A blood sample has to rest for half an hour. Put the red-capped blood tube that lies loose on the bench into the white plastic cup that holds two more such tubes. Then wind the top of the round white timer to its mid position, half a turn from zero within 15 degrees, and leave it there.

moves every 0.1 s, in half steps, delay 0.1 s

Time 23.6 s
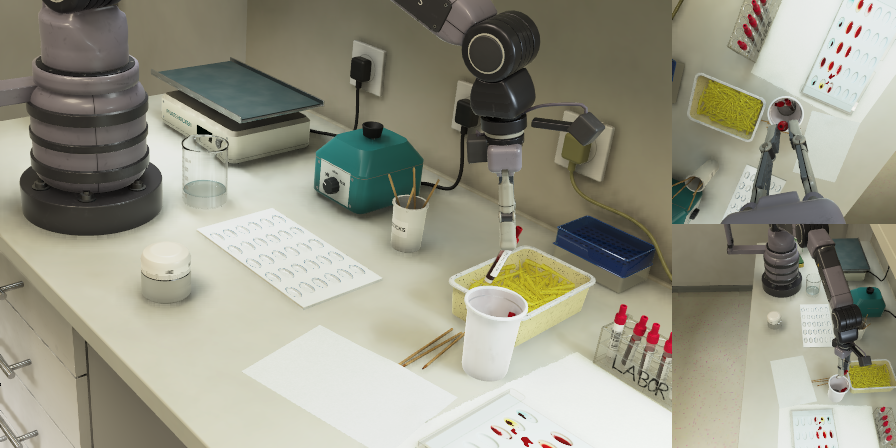C527 R553605461518598497481500402012

R498540503
R499556504498498499500
R500562503
R499566502
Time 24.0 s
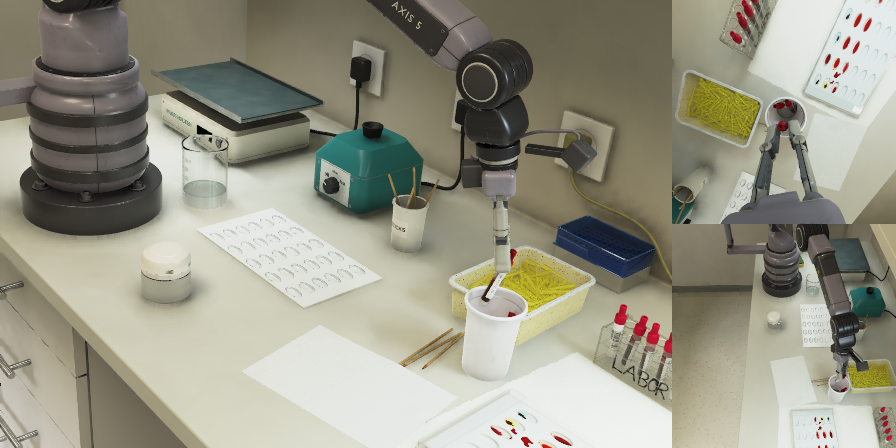C527 R553614462519598497482500402012

R500564500
R500556500
R500548500
R500534500
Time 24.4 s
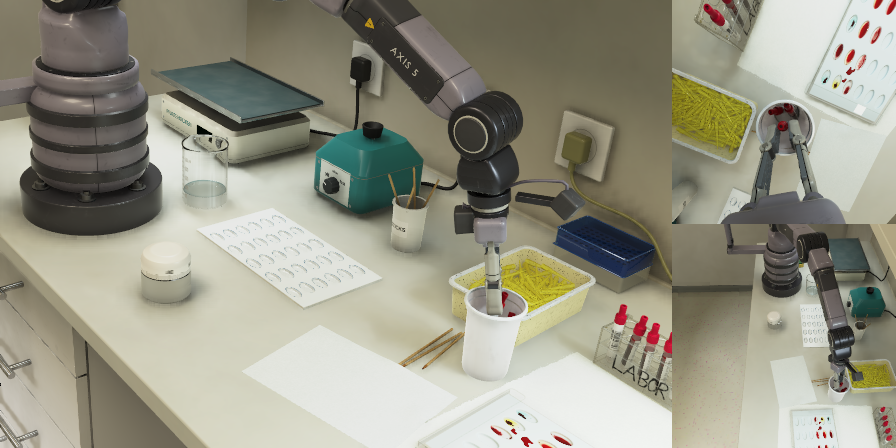C527 R553627462519598497482500402012

R500522500
R500512500
R500506500
hold
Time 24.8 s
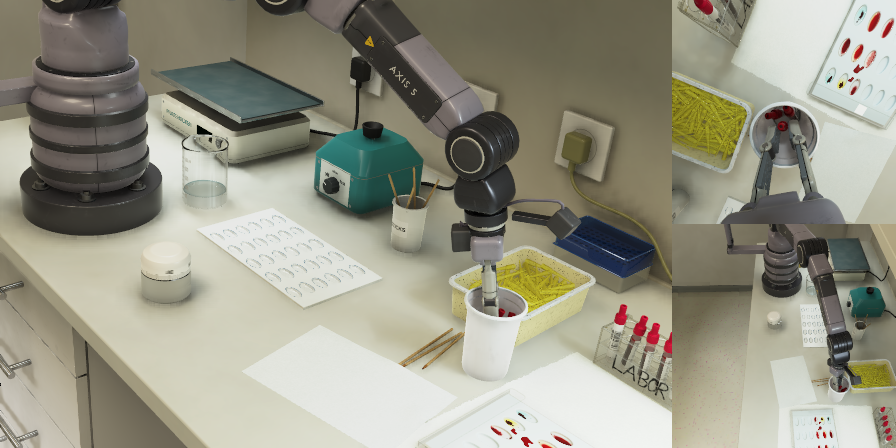C527 R553632462519598496482500402012

hold
hold
R500500500500500500510
R500500500500500500506
hold
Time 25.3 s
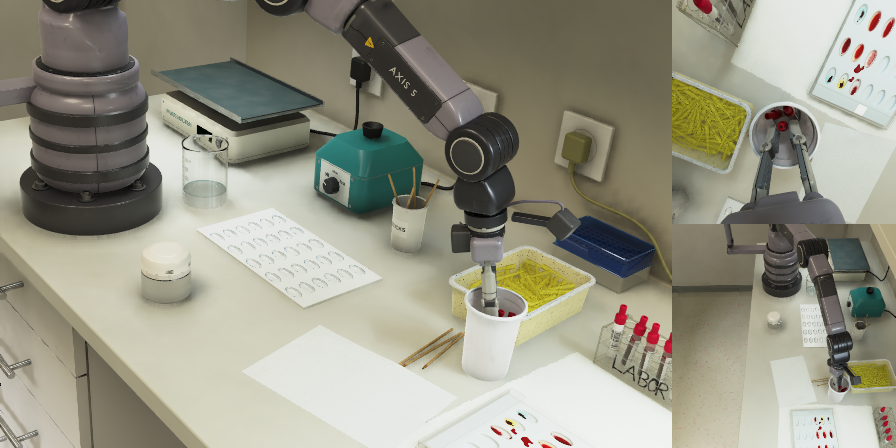C527 R553632462519598496482500402014

hold
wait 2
R500472500
R500440500
R493414502500500503500
